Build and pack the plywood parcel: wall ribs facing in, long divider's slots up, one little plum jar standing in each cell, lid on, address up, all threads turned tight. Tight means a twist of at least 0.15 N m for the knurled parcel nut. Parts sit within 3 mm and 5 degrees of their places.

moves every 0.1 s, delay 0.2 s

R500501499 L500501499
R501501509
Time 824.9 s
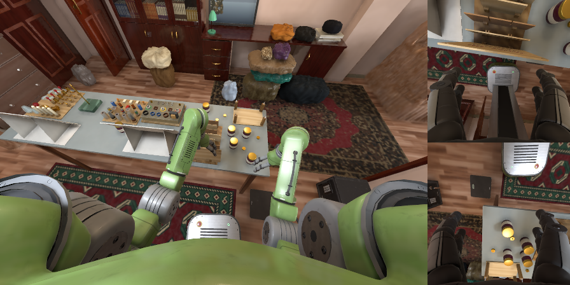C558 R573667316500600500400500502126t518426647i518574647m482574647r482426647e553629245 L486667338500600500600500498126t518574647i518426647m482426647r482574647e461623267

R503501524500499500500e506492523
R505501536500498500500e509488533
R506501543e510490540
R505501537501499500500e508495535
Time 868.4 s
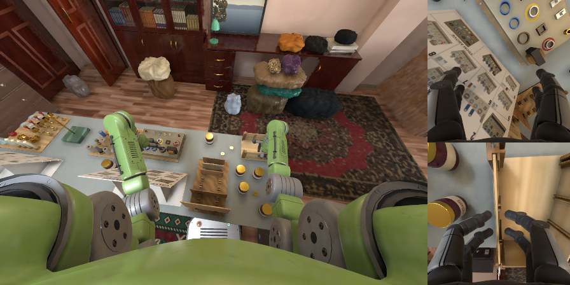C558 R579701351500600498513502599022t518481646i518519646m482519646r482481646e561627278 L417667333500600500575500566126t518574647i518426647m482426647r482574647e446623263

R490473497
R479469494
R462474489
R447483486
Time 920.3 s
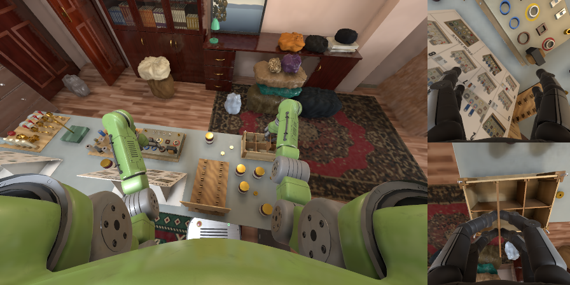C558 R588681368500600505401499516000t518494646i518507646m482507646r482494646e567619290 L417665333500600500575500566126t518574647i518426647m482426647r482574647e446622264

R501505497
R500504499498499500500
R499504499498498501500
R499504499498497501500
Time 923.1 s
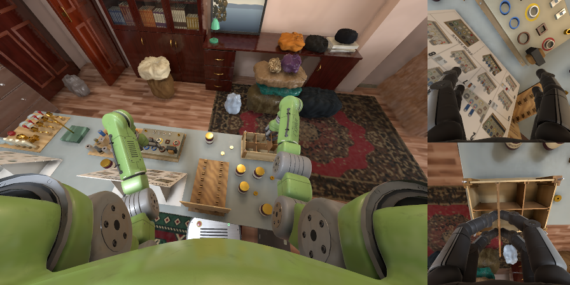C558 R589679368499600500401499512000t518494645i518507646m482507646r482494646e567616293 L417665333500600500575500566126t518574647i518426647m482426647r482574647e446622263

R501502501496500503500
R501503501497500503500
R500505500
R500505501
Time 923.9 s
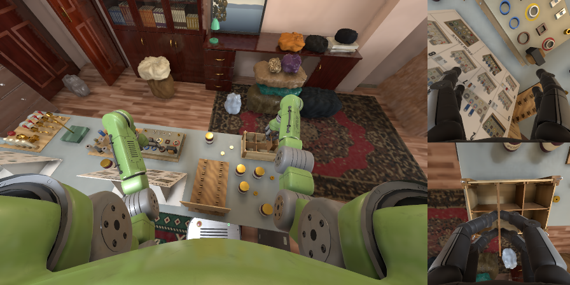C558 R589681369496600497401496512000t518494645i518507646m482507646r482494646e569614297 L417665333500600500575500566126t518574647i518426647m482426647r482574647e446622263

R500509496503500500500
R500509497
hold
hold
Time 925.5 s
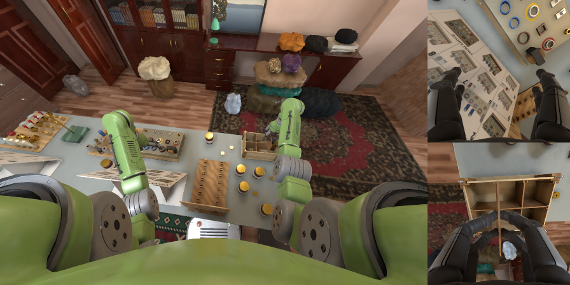C558 R589680368497600505401496514000t518494645i518507646m482507646r482494646e568618291 L417665333500600500575500566126t518574647i518426647m482426647r482574647e446622264

R502502500500498500500
R502501499500497500500
R501502498500497500500
R501502498500498500500
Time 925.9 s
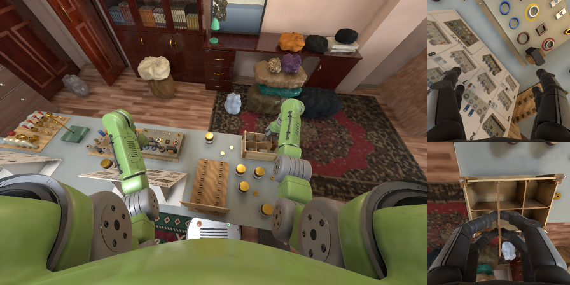C558 R589681368497600505401496511000t518494645i518507646m482507646r482494646e568618291 L417665333500600500575500566126t518574647i518426647m482426647r482574647e446622263

R499502496500500500500
R497502495500502500500
R496504496
R498504497499501500500
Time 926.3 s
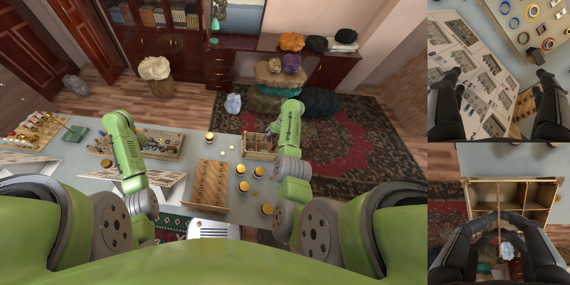C558 R589681368497600505401496510000t518494645i518507646m482507646r482494646e568619290 L417665333500600500575500566126t518574647i518426647m482426647r482574647e446622263

R500503498
R501503499498501500500
R502504499498502500500
R502503499498503501500
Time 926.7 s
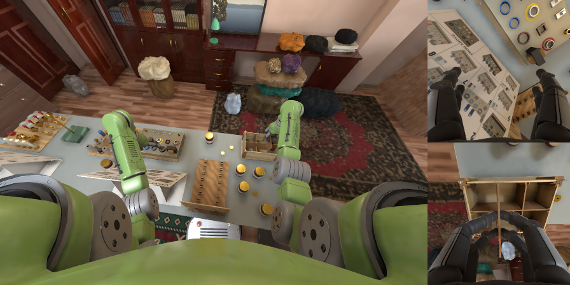C558 R589681367497600505401496511000t518494645i518507646m482507646r482494646e567619290 L417665333500600500575500566126t518574647i518426647m482426647r482574647e446622264

R502503499498503501500
R502504499498502500500
R500505499498500500500
R498506499498497500500
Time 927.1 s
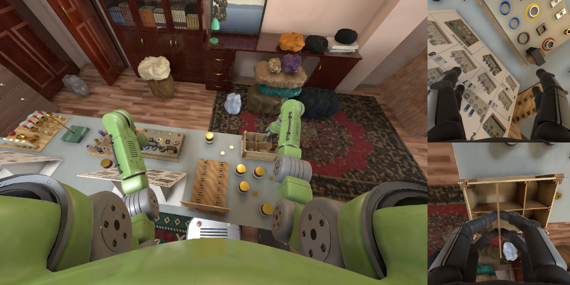C558 R589681368497600504401496515000t518494645i518506646m482507646r482495646e568618291 L417665333500600500575500566126t518574647i518426647m482426647r482574647e446622264

R499507501497497500500
R500507502
R500507502497500501500
hold
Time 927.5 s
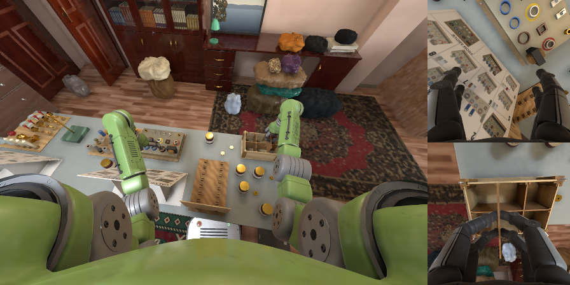C558 R589682369497600503401497512000t518494645i518507646m482507645r482495645e568618294 L417665333500600500575500566126t518574647i518426647m482426647r482574647e446622265

hold
hold
R500502500
R500498500
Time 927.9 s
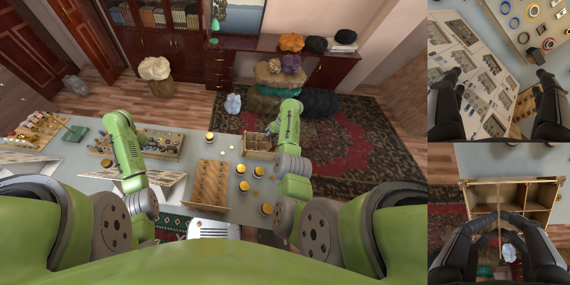C558 R589682369496600503401496512000t518494645i518507646m482507645r482495645e569617294 L417665333500600500575500566126t518574647i518426647m482426647r482574647e446622265

R500498500
R500498500498500500500
R501499499496501500500
R501500499495502501500
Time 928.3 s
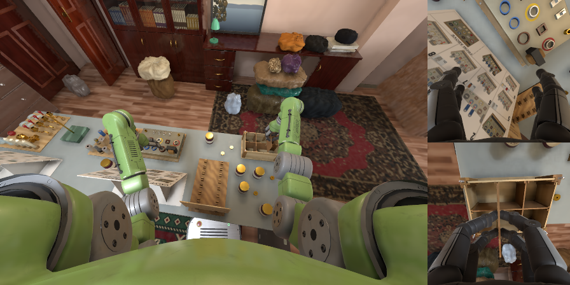C558 R589681368496600502401496513000t518494645i518507646m482507646r482494646e568617293 L417665333500600500575500566126t518574647i518426647m482426647r482574647e446622264

R500503499496501501500
R500505499
R500505498499499500500
R499505498499498500500
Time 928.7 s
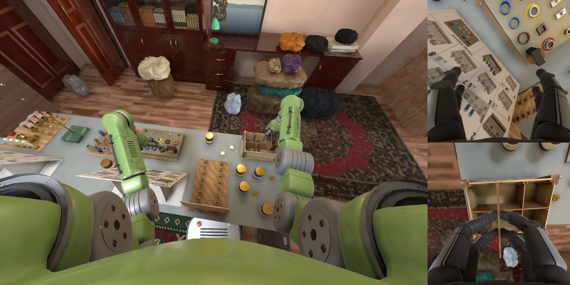C558 R589680369496600497401496514000t518494645i518507646m482507646r482495646e569614297 L417665333500600500575500566126t518574647i518426647m482426647r482574647e446622264

R498505498499498500500
R498505499499497500500
R498505499498497500500
R498505499
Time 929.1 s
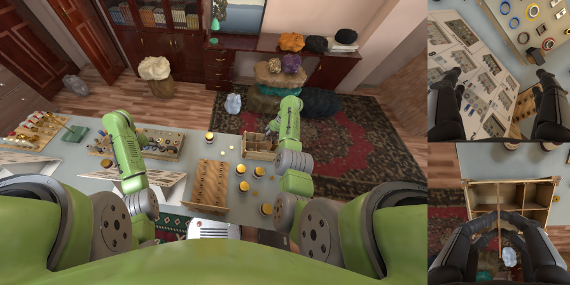C558 R589681369496600498401496512000t518494645i518507646m482507645r482494646e569615296 L417665333500600500575500566126t518574647i518426647m482426647r482574647e446622264

R501506501
R503507503499501501500
R503507502
R501508500
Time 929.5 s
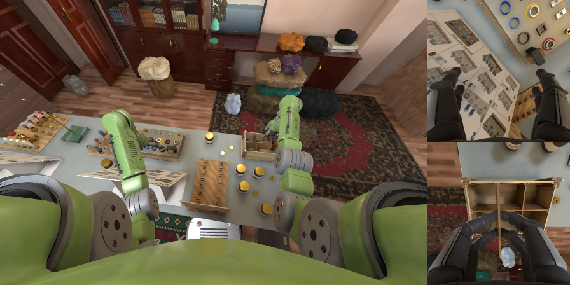C558 R589681370496600498401497510000t518494645i518507646m482507645r482495645e569614298 L417665333500600500575500566126t518574647i518426647m482426647r482574647e446622264

R500508499499501500500
R499508498499502500500
R499508498499503500500t500521488m500470482r500528484
R499508498498503500500
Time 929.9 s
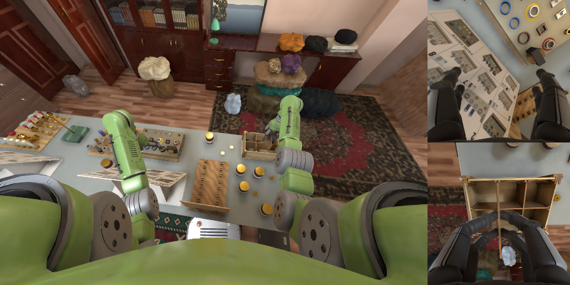C558 R589681371496600499401496512000t518494645i518507646m482507645r482495645e569615298 L417665333500600500575500566126t518574647i518426647m482426647r482574647e446622264

R498508498498503501500
R499509498499502501500
R501509498499500500500
R502509498499497500500
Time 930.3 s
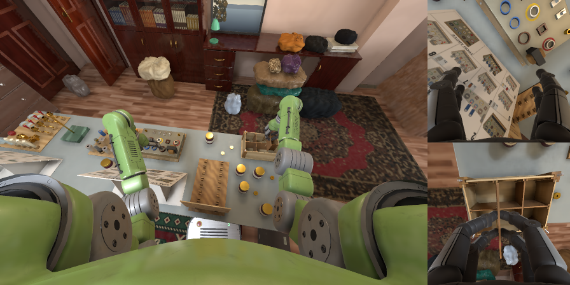C558 R589681370496600500401496515000t518494645i518507646m482507645r482495645e569615297 L417665333500600500575500566126t518574647i518426647m482426647r482574647e446622264

R501510497500497500500
R500510496500499500500
R500510497
hold
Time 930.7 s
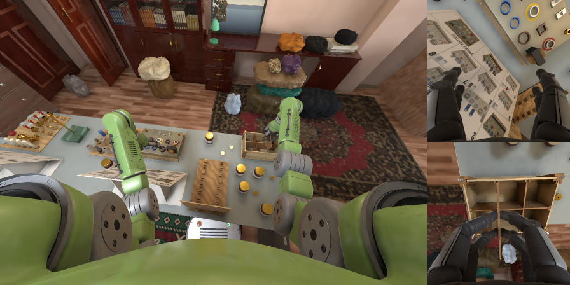C558 R589682370497600502401496512000t518494646i518507646m482507645r482495645e569617295 L417665333500600500575500566126t518574647i518426647m482426647r482574647e446622265

hold
hold
R500503498
R500498498
R500495498
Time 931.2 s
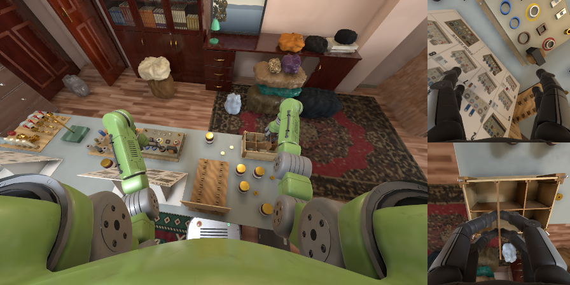C558 R589682370497600503401497513000t518494646i518507646m482507645r482495645e569617295 L417665333500600500575500566126t518574647i518426647m482426647r482574647e446622265

R500493497
R500495497
hold
hold
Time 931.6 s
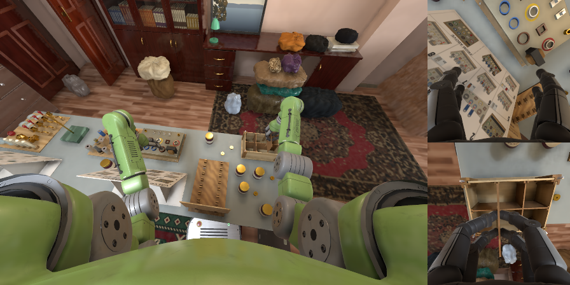C559 R589680368497600501401496512000t518494645i518507646m482507646r482494646e568616293 L417665332500600500575500566126t518574647i518426647m482426647r482574647e446622263

hold
hold
hold
hold
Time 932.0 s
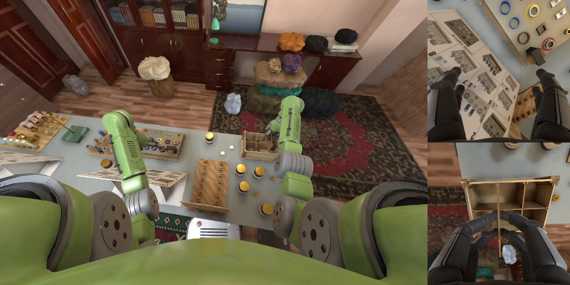C558 R589679368496600500401496513000t518494645i518507646m482507646r482494646e568616294 L417665333500600500575500566126t518574647i518426647m482426647r482574647e446622263

L514499502501494499500
L530497506502488497500
L546497509503483496500
L556500511504479495500
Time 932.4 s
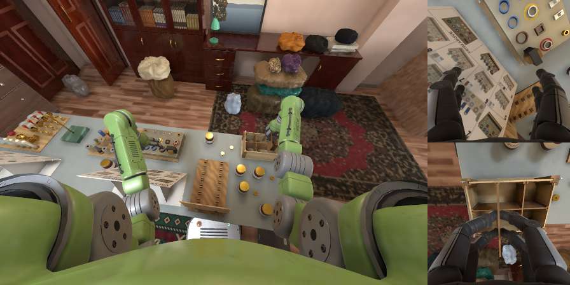C558 R589679368497600500401496513000t518494645i518507646m482507646r482494646e569615294 L421665334501600501571499570126t518574647i518426647m482426647r482574647e447622263

L562504512504476495500
L563507511503476494500
L564510508503476493500
L563511506503475492500
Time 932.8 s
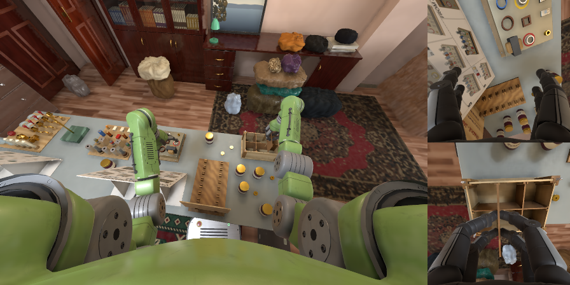C558 R589679368496600500401496513000t518494645i518507646m482507646r482494646e568615294 L447665339506600507543491590126t518574647i518426647m482426647r482574647e452629262

L564511503503475491500
L564510500503475491500
L564511496502475491500
L564511494501476490500
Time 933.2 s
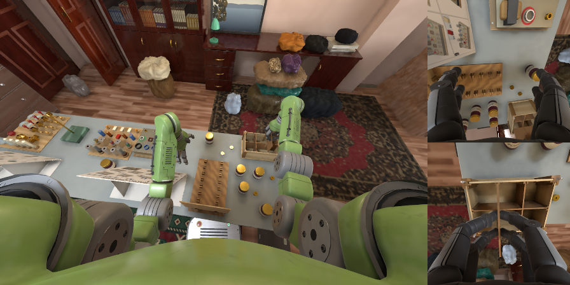C558 R589679368497600500401497513000t518494645i518507646m482507646r482494646e568615294 L474669341512598514508485598126t518574647i518426647m482426647r482574647e456636260

L563510491501476490500
L563510488501476490500
L562510485501476489500
L562509482500476488500
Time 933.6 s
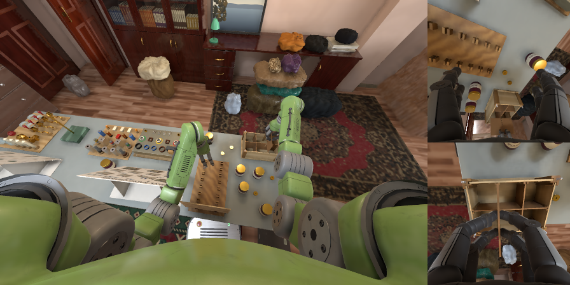C558 R589679368496600500401496513000t518494645i518507646m482507646r482494646e568616294 L497672339517596520476484596126t518574647i518426647m482426647r482574647e459640259

L561508480500477488500
L560508479500478488500
L555508479499480489500
L548508481499482490500
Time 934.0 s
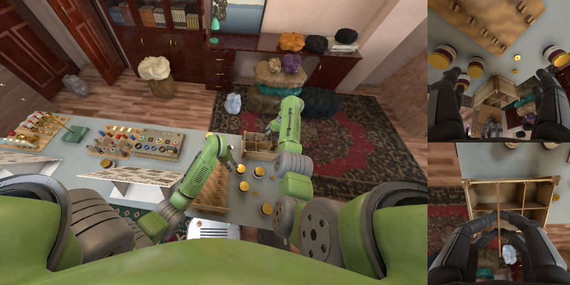C558 R589679368496600500401496513000t518494645i518507646m482507646r482494646e568616294 L526676331524593528440491580126t518574647i518426647m482426647r482574647e464643257

L534505486499488492500
L519503492500493494500
L507502497500497497500
hold
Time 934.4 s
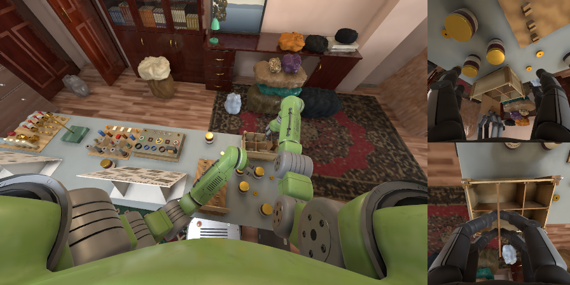C558 R589679368496600500401496513000t518494645i518507646m482507646r482494646e568615294 L540678326527591531427499568126t518574647i518426647m482426647r482574647e467644257

L499500499
hold
hold
hold
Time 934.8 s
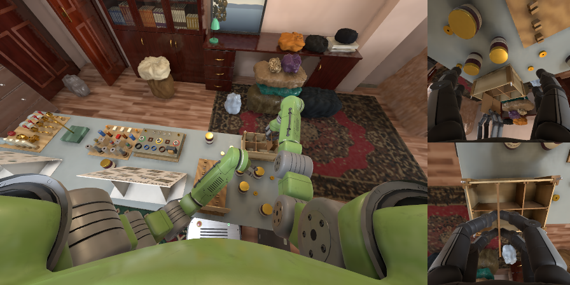C558 R589679368496600500401496513000t518494645i518507646m482507646r482494646e568615294 L541678325528591532425500567126t518574647i518426647m482426647r482574647e467644257

hold
hold
L498500499
hold
L498500500
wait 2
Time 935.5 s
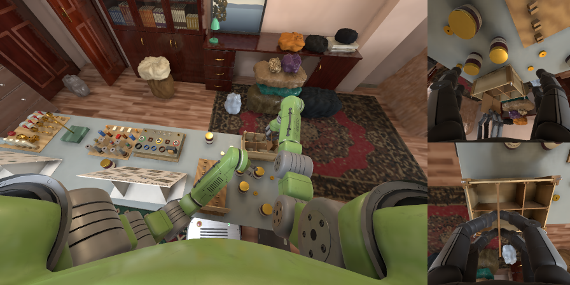C558 R589679368496600500401496513000t518494645i518507646m482507646r482494646e568615294 L541678325528591532425500567126t518574647i518426647m482426647r482574647e467644257

R497498497502500498500
R496496495503500496500
R496499495
R498503497501500498500
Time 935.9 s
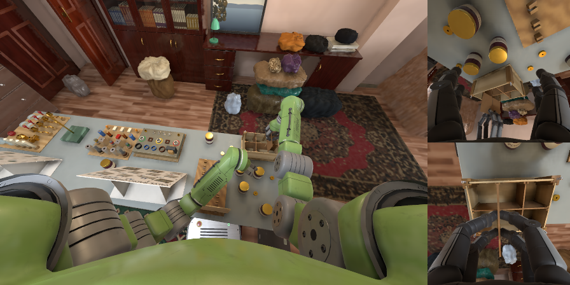C558 R588679368498600502401498512000t518494645i518507646m482507646r482494646e566617291 L541678325528591532425500567126t518574647i518426647m482426647r482574647e467644256

R499504497
R499503497
R499503498499500500500
R499504500497500501500
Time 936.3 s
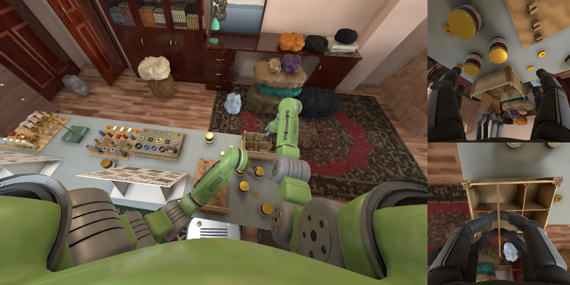C558 R588679367501600503401500512000t518494645i518507646m482507646r482494646e566618291 L541678325528591532425500567126t518574647i518426647m482426647r482574647e467644257

R499505501497500501500
R499506501497500500500
R499504500t500522487m500471483r500530482
hold
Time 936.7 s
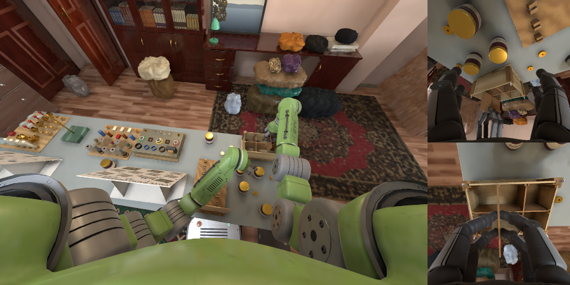C558 R588681367500600500401500512000t518494645i518507646m482507646r482494646e566617293 L541678325528591532425500567126t518574647i518426647m482426647r482574647e467644257

R499500499
hold
hold
R499508499
R499515499 L499501499
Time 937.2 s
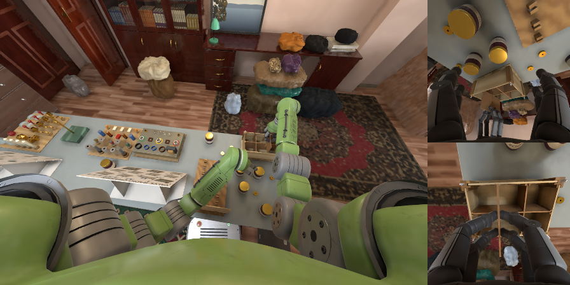C558 R588682367500600499401500512000t518494645i518507646m482507646r482494646e567617294 L541678325528591532425500567126t518574647i518426647m482426647r482574647e467644257

R499519499
R499518499
R501513499
R502507498
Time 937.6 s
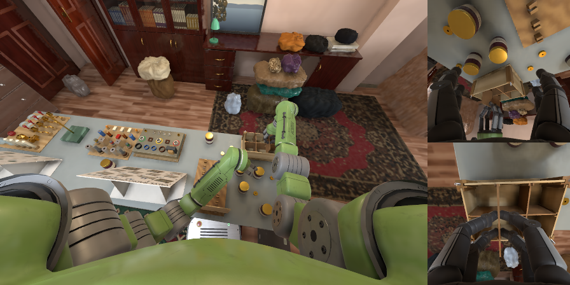C558 R588688367500600499401500512000t518494645i518507646m482507646r482494646e567618294 L541678325528591532425500567126t518574647i518426647m482426647r482574647e467644256

R500502497
R496501496
R494501498
R495501501
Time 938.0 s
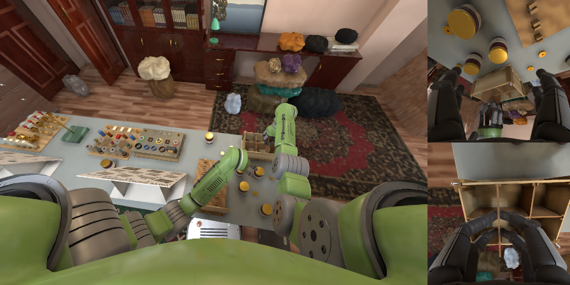C558 R588690367500600499401500512000t518494645i518507646m482507646r482494646e567619294 L541678325528591532425500567126t518574647i518426647m482426647r482574647e467644256

R498501503
R501501503
R503501501
R503501497
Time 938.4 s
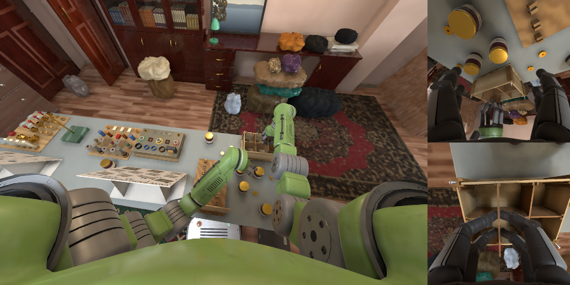C558 R588691368500600499401500512000t518494645i518507646m482507646r482494646e567619295 L541678325528591532425500567126t518574647i518426647m482426647r482574647e467644257

R501501496
R498501495
R497503498
R498504501
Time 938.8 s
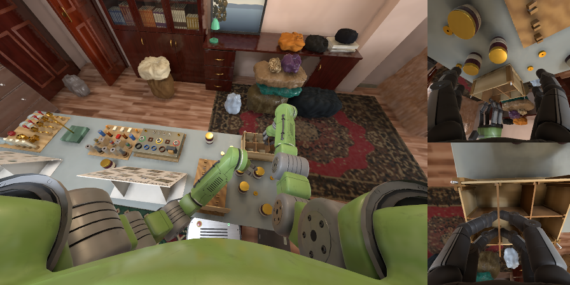C558 R588691367500600499401500512000t518494645i518507646m482507646r482494646e567619294 L541678325528591532425500567126t518574647i518426647m482426647r482574647e467644257

hold
hold
hold
hold
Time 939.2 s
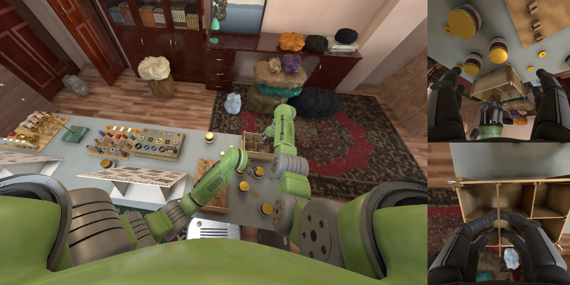C558 R588692367500600499401500512000t518494645i518507646m482507646r482494646e567619294 L541678325528591532425500567126t518574647i518426647m482426647r482574647e467644257

hold
R499510499
R499519499
R499520499
R499514500
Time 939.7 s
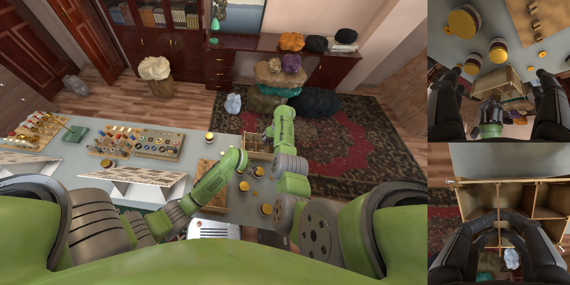C558 R588696367500600499401500512000t518494645i518507646m482507646r482494646e567620295 L541678325528591532425500567126t518574647i518426647m482426647r482574647e467644257

R499510499
R499506499
R499503499
hold
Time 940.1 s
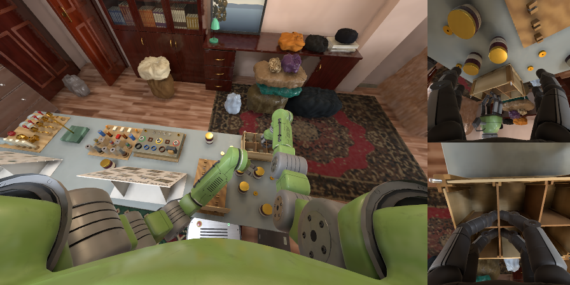C558 R588700367500600499401500512000t518494645i518507646m482507646r482494646e567621295 L541678325528591532425500567126t518574647i518426647m482426647r482574647e467644256

R499501499
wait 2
Rt500511494i500482490m500484492r500516492
Rt499500500i500499500m500499500r500501500
Rt500499500i500501500m500501500r500499500
Rt500499500i500501500m500501500r500499500
Rt500498499i500501499m500501499r500499499
